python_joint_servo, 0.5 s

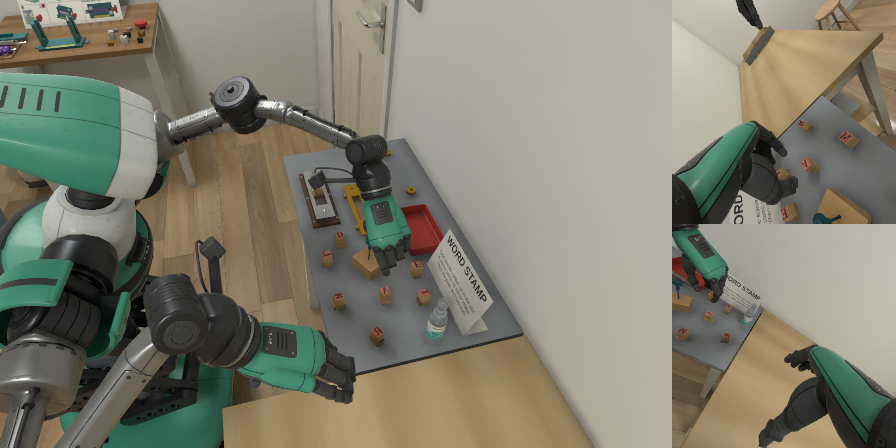R joints 141 84 -79 114 -89 94 -151, 490 -359 226, 0 0 -100, 100 0 0, 96, tips 15 -12 123, 21 106 124, 4 106 125, -13 107 122, -28 104 102. L joints 132 9 -103 58 131 -58 -46, 656 -91 114, 15 0 -99, -8 100 -1, 19, tips 15 -23 124, 15 -71 125, 6 -43 74, -10 -40 66, -22 -39 59. Torso joints 80. Camera 520 -605 765, 6 69 -72, 99 -10 -1
right.servo_j([2.464, 1.475, -1.373, 1.990, -1.554, 1.639, -2.627])
right.gripper.move(0.096)
right.move_thumb(0.015, -0.012, 0.123)
right.move_index(0.021, 0.106, 0.124)
right.move_middle(0.004, 0.106, 0.125)
right.move_ring(-0.013, 0.107, 0.122)
right.move_little(-0.028, 0.104, 0.102)
left.servo_j([2.300, 0.151, -1.806, 1.014, 2.291, -1.019, -0.805])
left.gripper.move(0.019)
left.move_thumb(0.015, -0.023, 0.124)
left.move_index(0.015, -0.071, 0.125)
left.move_middle(0.006, -0.043, 0.074)
left.move_ring(-0.010, -0.040, 0.066)
left.move_little(-0.022, -0.039, 0.059)
torso.move(0.080)

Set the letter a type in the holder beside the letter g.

right.servo_j([2.464, 1.476, -1.373, 1.990, -1.554, 1.638, -2.628])
left.servo_j([2.292, 0.116, -1.923, 1.082, 2.228, -0.835, -0.620])
left.move_thumb(0.015, -0.024, 0.124)
left.move_index(0.014, -0.071, 0.125)
